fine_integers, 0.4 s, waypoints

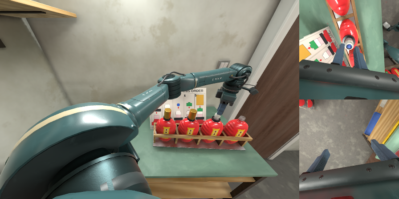R 377 -298 343, 0 0 -100, 0 100 0, 110. L 617 208 256, 0 0 -100, -91 -41 0, 25. Base. Head 56 32. Camera 80 74 590, 47 70 -54, 83 -56 0
37724,-29847,34338,30,31410,-8,11000,61725,20805,25605,-26376,17035,1,2478,0,0,0,9767,5664

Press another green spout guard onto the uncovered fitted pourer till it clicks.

37707,-29853,34345,29,31408,-10,11000,56442,25059,29415,-27567,14999,5,1949,-7,6,-1,9760,5665
